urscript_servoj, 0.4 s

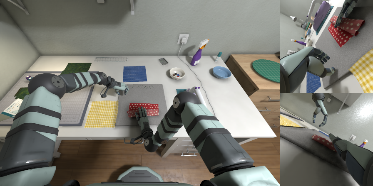R joints 83 -7 17 101 -29 86 -25, 449 11 110, 47 37 -81, 88 -10 46, 25, tips 47 87 63, 23 120 81, 4 129 86, -15 122 82. L joints 100 16 24 61 -13 -32 -89, 616 123 187, 16 2 -99, -16 99 0, 30, tips 13 -18 104, 18 -60 105, 3 -61 105, -11 -62 102. Torso joints 811. Base. Head 0 52. Camera 130 1 817, 61 0 -79, 0 -100 0
servoj([1.4431, -0.1266, 0.2934, 1.7714, -0.4986, 1.4940, -0.4363]) # right
rq_move(176) # right
set_thumb([0.047, 0.087, 0.063]) # right
set_index([0.023, 0.120, 0.081]) # right
set_middle([0.004, 0.129, 0.086]) # right
set_ring([-0.015, 0.122, 0.082]) # right
servoj([1.7375, 0.2754, 0.4264, 1.0719, -0.2274, -0.5535, -1.5562]) # left
rq_move(161) # left
set_thumb([0.013, -0.018, 0.104]) # left
set_index([0.018, -0.060, 0.105]) # left
set_middle([0.003, -0.061, 0.105]) # left
set_ring([-0.011, -0.062, 0.102]) # left
set_torso([0.811])
set_base([0.000, 0.000, 0.0000])
set_head([0.0009, 0.9073])

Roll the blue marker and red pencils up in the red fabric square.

servoj([1.4384, -0.0904, 0.3295, 1.7426, -0.4778, 1.4438, -0.4578]) # right
set_thumb([0.047, 0.087, 0.062]) # right
set_middle([0.004, 0.129, 0.085]) # right
set_ring([-0.016, 0.120, 0.084]) # right
servoj([1.7372, 0.2753, 0.4266, 1.0709, -0.2274, -0.5543, -1.5560]) # left
rq_move(160) # left
set_middle([0.003, -0.060, 0.105]) # left
set_base([0.000, 0.000, -0.0001])
